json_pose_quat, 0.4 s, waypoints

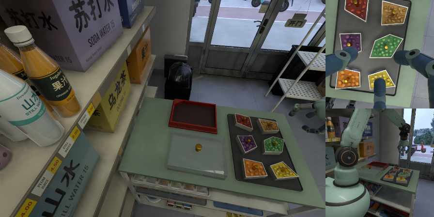R 493 -228 269, 38 5 -92, -31 -93 -17, 50, tips 0 -41 147, 26 15 147, -26 15 147. Base. Camera 49 225 724, 65 12 -75, 19 -98 0
{"arm": {"position": [0.493, -0.228, 0.269], "rotation": [0.057, -0.966, 0.173, -0.185], "gripper": 0.050, "thumb": [0.000, -0.041, 0.147], "index": [0.026, 0.015, 0.147], "middle": [-0.026, 0.015, 0.147]}, "base": [0.000, 0.000, 0.000]}

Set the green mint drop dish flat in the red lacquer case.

{"arm": {"position": [0.512, -0.242, 0.183], "rotation": [0.037, -0.980, 0.150, -0.128], "gripper": 0.030, "thumb": [0.000, -0.030, 0.146], "index": [0.016, 0.009, 0.145], "middle": [-0.016, 0.009, 0.145]}}
